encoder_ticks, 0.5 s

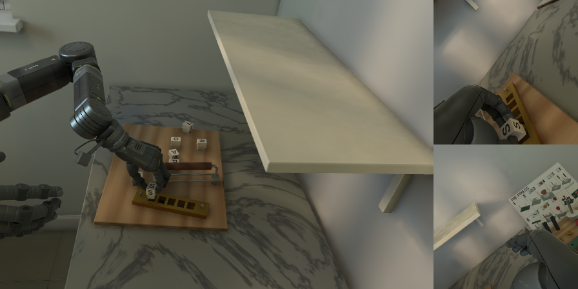R joints 121 61 -46 143 -101 90 -36, 371 -136 349, 52 78 -35, 83 -56 -1, 96, tips 15 -12 123, 21 106 124, 4 106 125, -13 107 122, -28 104 102. L joints 113 54 -96 128 51 -74 67, 508 174 65, 22 9 -97, -96 21 -20, 17, tips 15 -31 124, 24 -64 125, 5 -63 126, -10 -43 56, -22 -42 51. Torso joints 176. Base. Camera 578 -512 691, 9 82 -57, 99 -2 13
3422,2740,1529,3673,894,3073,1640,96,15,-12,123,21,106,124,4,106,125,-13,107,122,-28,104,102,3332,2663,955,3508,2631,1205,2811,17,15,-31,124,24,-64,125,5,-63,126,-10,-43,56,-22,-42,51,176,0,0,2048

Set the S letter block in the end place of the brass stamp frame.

3422,2741,1529,3673,894,3073,1640,96,15,-12,123,21,106,124,4,106,125,-13,107,122,-28,104,102,3321,2668,951,3513,2616,1209,2816,3,17,-49,118,22,-55,122,6,-53,121,-10,-42,56,-22,-42,52,176,0,0,2048
